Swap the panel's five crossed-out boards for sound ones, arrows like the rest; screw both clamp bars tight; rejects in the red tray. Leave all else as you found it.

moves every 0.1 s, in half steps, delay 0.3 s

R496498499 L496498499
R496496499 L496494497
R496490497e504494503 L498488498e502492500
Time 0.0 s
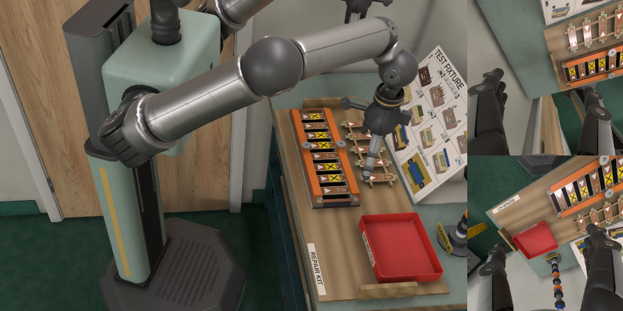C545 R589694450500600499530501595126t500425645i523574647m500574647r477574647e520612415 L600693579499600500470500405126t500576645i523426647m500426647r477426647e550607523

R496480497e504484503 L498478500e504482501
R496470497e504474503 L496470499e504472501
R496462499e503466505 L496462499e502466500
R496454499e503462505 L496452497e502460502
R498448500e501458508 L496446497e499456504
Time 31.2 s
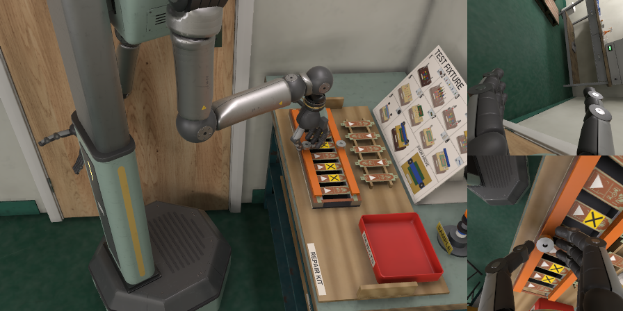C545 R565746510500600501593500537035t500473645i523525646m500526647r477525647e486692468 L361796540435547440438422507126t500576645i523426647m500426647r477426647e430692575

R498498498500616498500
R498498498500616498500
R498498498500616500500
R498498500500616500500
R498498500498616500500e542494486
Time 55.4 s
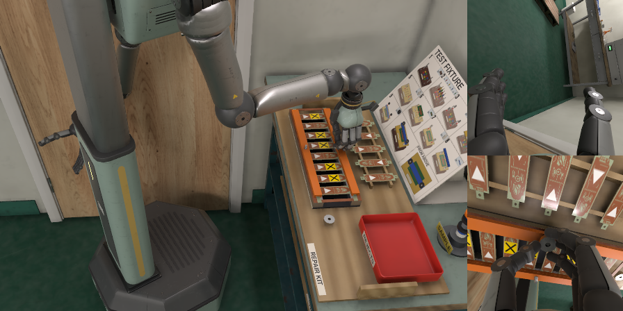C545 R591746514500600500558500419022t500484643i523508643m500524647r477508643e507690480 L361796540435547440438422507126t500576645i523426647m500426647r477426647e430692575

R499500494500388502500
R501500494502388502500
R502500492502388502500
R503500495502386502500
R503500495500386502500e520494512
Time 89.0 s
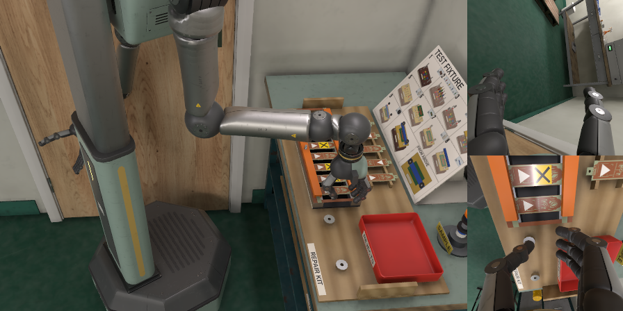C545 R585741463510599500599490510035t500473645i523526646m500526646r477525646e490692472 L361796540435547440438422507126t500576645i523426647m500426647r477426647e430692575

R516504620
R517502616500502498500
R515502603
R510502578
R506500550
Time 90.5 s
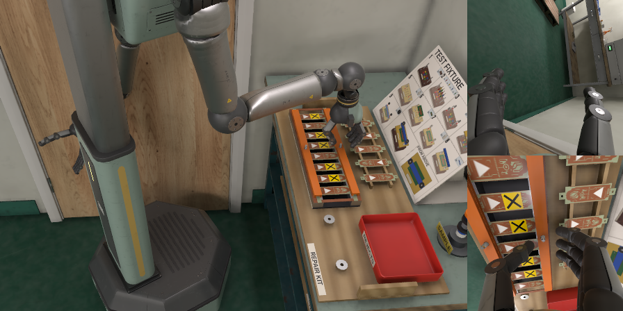C545 R592746513510599501599490508035t500473645i523526646m500526646r477525646e503691477 L361796540435547440438422507126t500576645i523426647m500426647r477426647e429692575

hold
hold
Rt500501500i500499500m500499500r500499500
Rt500505500i500495500m500495500r500495500
Rt500508500i500492500m500492500r500492500
Rt500511500i500490500m500489500r500489500
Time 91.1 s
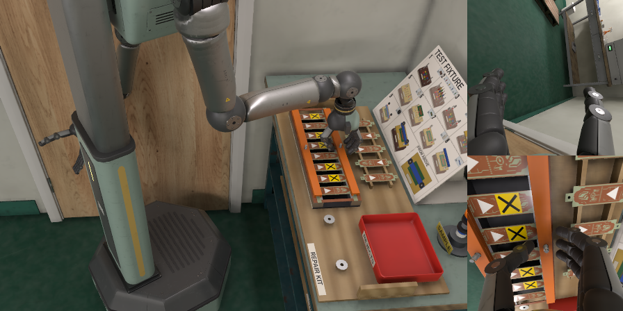C545 R592751513510599501599490508035t500473645i523526646m500526646r477525646e503691478 L361796540435547440438422507126t500576645i523426647m500426647r477426647e429692575

Rt500502500i500499500m500499500r500499500
Rt500508497i500496499m500496499r500496499
Rt500515493i500493497m500493497r500493497
Rt500519491i500490496m500490496r500490496
Rt500517493i500491497
R498494500t500517493i500490497m500490497r500490497
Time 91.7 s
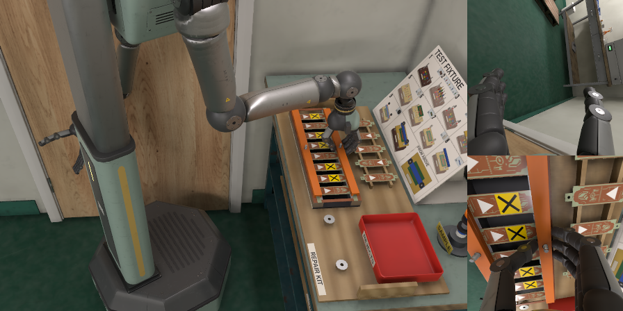C545 R592751513510599501599490508018t500482644i523518646m500518646r477518646e503691478 L361796540435547440438422507126t500576645i523426647m500426647r477426647e429692575

R498490500
R498486500
R498480500
R498472500
R498464498
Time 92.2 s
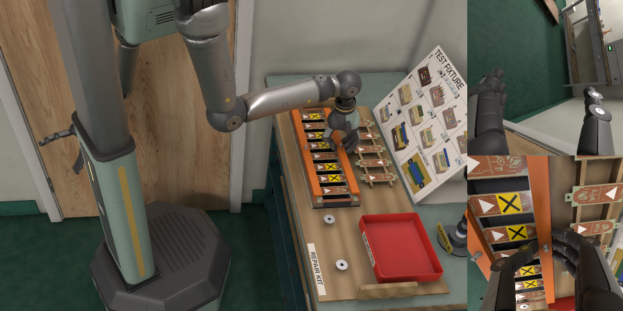C545 R592749513510599501599490508017t500483643i523517646m500517646r477517646e503691477 L361796540435547440438422507126t500576645i523426647m500426647r477426647e429692575

R495458485
R488456467
R479468432
R471482402
R466490387
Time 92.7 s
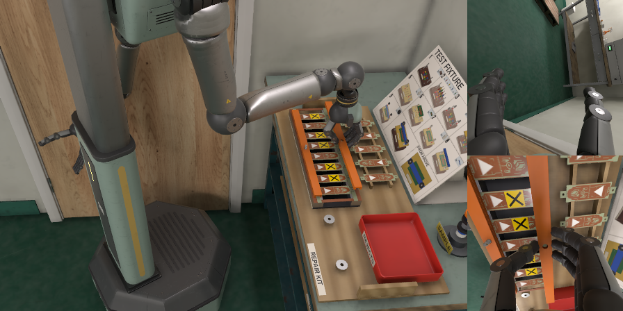C545 R591740510510599501599489508017t500482643i523517646m500517646r477517646e502691474 L361796540435547440438422507126t500576645i523426647m500426647r477426647e429692575

R465496384
R463498384
R462498386
R456498385
R452496386
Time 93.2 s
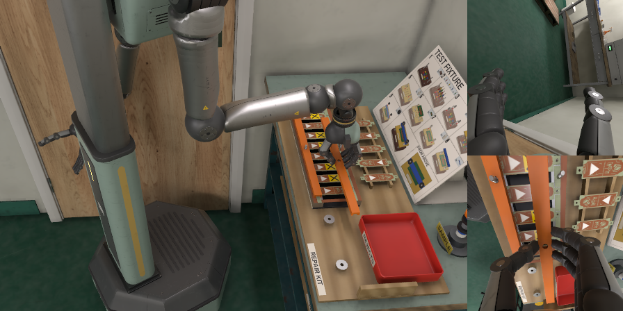C545 R582738480510599501599489508017t500482643i523517646m500517646r477517646e487692471 L361796540435547440438422507126t500576645i523426647m500426647r477426647e429692575

R448496387
R449498389
R449502391
R454510398
R463530421
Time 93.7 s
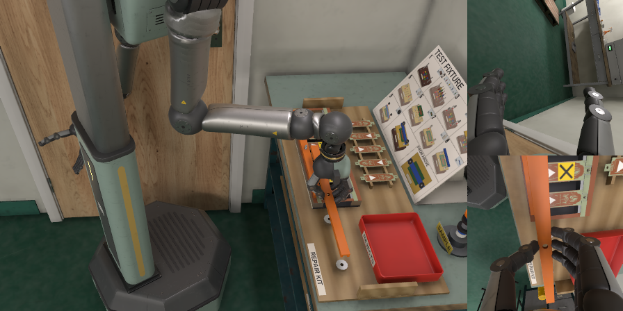C545 R569738448510599501599489508017t500482643i523517646m500517646r477517646e479692478 L361796540435547440438422507126t500576645i523426647m500426647r477426647e430692575

R478550450
R488568477
R497574493
R500556500
R500532502
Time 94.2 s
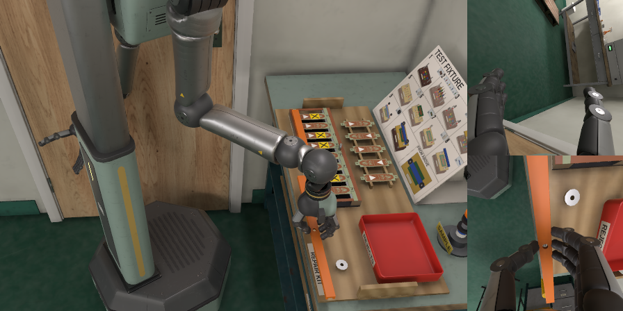C545 R561749430510599501599490508017t500482643i523517646m500517646r477517646e483692483 L361796540435547440438422507126t500576645i523426647m500426647r477426647e430692575

hold
R498502502
hold
hold
R500498500t500513495i500493497m500493497r500492497
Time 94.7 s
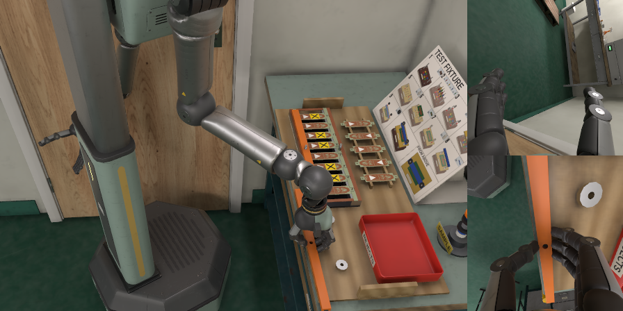C545 R561758430510599501599490508017t500482643i523517646m500517646r477517646e484692484 L361796540435547440438422507126t500576645i523426647m500426647r477426647e430692575

R500498500500500502500t500504498i500497499m500497499r500497499
Rt500499500i500501500m500501500r500501500
R498496500502500502500
R498496500502500502500i500501500m500501500r500501500
R500494500500500502500t500500499i500501500m500501500r500501500
R500490500t500498500i500503500m500503500r500503500
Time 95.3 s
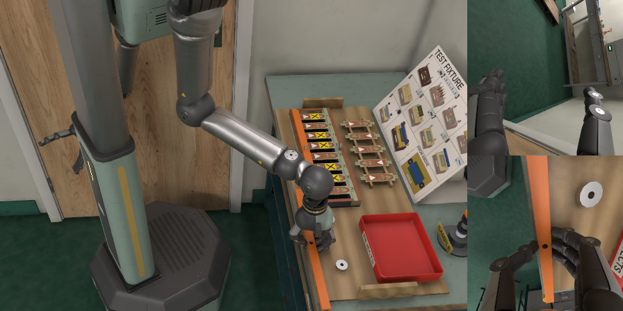C545 R561759430509600501599491508020t500480644i523518646m500518646r477518646e484692483 L361796540435547440438422507126t500576645i523426647m500426647r477426647e430692575

R498482500500498500500t500493500i500506500m500507500r500507500
R498466502500484500500t500492501i500506500
R498452502500470498500t500494501i500505500
R501440506501454496500
R509434518502438498500r500501500
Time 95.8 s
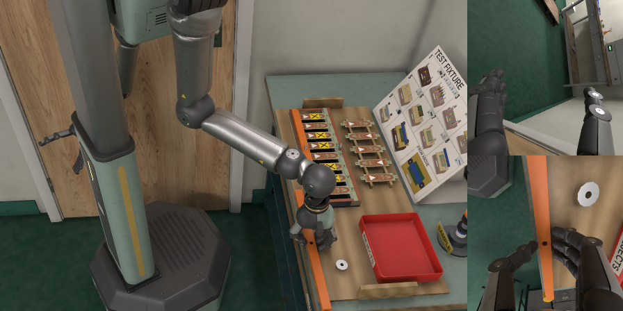C545 R561755430508600501599492510028t500477644i523522646m500522646r477522646e483692482 L361796540435547440438422507126t500576645i523426647m500426647r477426647e429692575

R521450545502422500500e518500510
R535472568500410500500
R543488587500402500500
R546498595502400500500
R547504600502400500500
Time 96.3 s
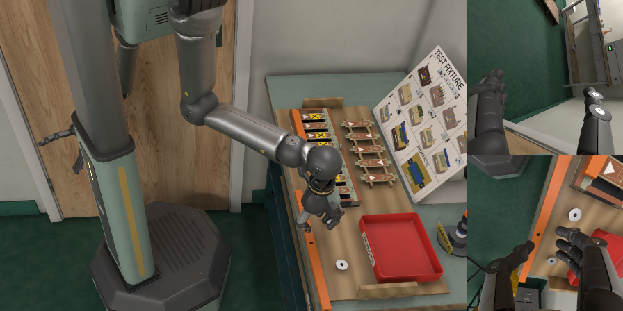C545 R564741437508599506577490563035t500473645i523525646m500525646r477525646e487692485 L361796540435547440438422507126t500576645i523426647m500426647r477426647e430692575

R545504599502402500500m500501500
R533504599502402500500
R518504600500402500500
R493504603500402500500
R473504603502402500500
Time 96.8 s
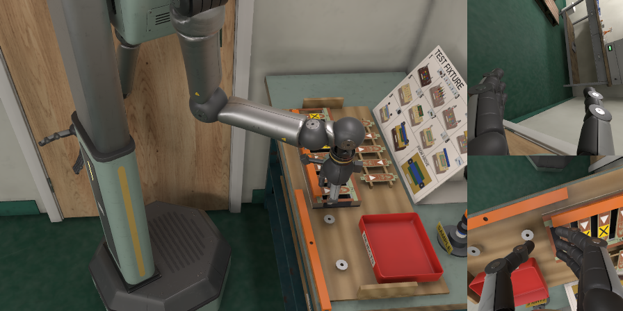C545 R576741464499599510493490599035t500473645i523526646m500526646r477526646e494691488 L361796540435547440438422507126t500576645i523426647m500426647r477426647e430692575

R462502603502402500500e471498512
R460502602502402502500e469502494
R464504597502406502500e476504487
R467504589502412500500
R474502566502436500500
